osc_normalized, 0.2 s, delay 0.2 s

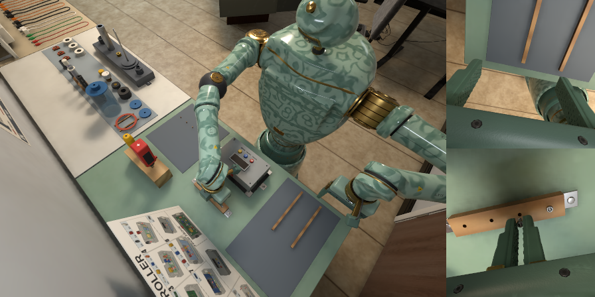R 605 25 912, 1 0 -100, -1 100 0, 8. L 376 334 986, 0 1 -100, 0 -100 -1, 90. Base. Camera 739 198 1616, -36 -35 -86, -70 72 0

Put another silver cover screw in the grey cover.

[-0.295, 0.086, 0.080, 0.003, 0.007, -0.014, 1.00, 0.000, 0.000, 0.000, 0.000, 0.000, 0.000, -0.64, 0.000, 0.000, 0.000]
